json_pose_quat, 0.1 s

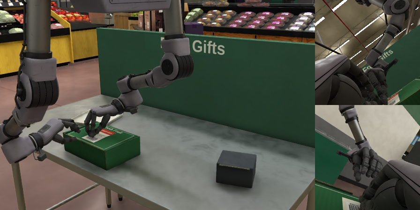R 265 -33 898, 4 54 -84, 26 81 53, 0, tips 14 42 124, 21 50 125, 5 50 125, -11 50 121, -29 52 109. L 259 45 920, 6 -86 -50, -3 50 -86, 16, tips 15 -31 125, 22 -63 126, 5 -62 125, -12 -62 122, -31 -63 110. Base. Camera -838 656 1423, 69 -65 -31, -69 -72 -2
{"right": {"position": [0.265, -0.033, 0.898], "rotation": [0.016, -0.131, -0.950, -0.283], "gripper": 0.000, "thumb": [0.014, 0.042, 0.124], "index": [0.021, 0.050, 0.125], "middle": [0.005, 0.050, 0.125], "ring": [-0.011, 0.050, 0.121], "little": [-0.029, 0.052, 0.109]}, "left": {"position": [0.259, 0.045, 0.920], "rotation": [0.019, -0.030, 0.866, -0.498], "gripper": 0.016, "thumb": [0.015, -0.031, 0.125], "index": [0.022, -0.063, 0.126], "middle": [0.005, -0.062, 0.125], "ring": [-0.012, -0.062, 0.122], "little": [-0.031, -0.063, 0.110]}, "base": [0.000, 0.000, 0.000]}

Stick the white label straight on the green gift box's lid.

{"right": {"position": [0.265, -0.032, 0.888], "thumb": [0.015, 0.047, 0.122], "index": [0.021, 0.047, 0.124], "middle": [0.005, 0.048, 0.124]}, "left": {"position": [0.258, 0.053, 0.924], "rotation": [0.019, -0.031, 0.866, -0.499], "middle": [0.005, -0.062, 0.126], "ring": [-0.013, -0.062, 0.122]}}
